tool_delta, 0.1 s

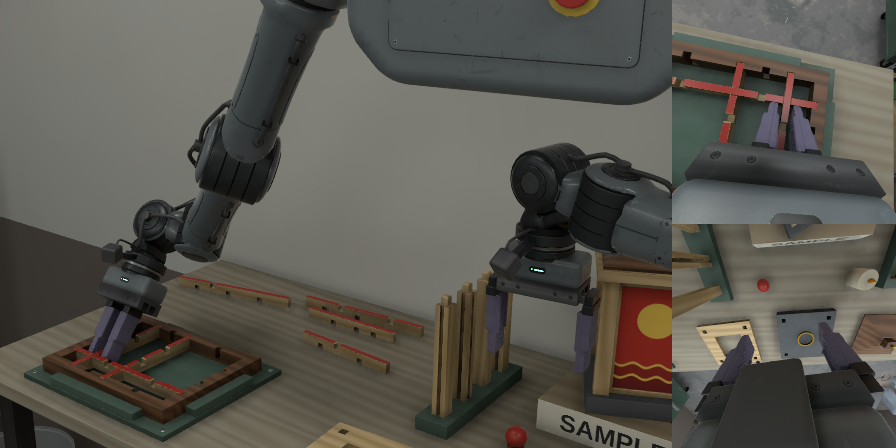R 237 483 999, 0 100 0, 86 0 -51, 94. L -350 629 1299, -37 79 -50, -80 1 60, 19. Base. Camera 660, 0 31 95, 100 0 0

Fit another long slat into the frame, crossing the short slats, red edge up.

R500500500 L506500492500500500500 B500500500
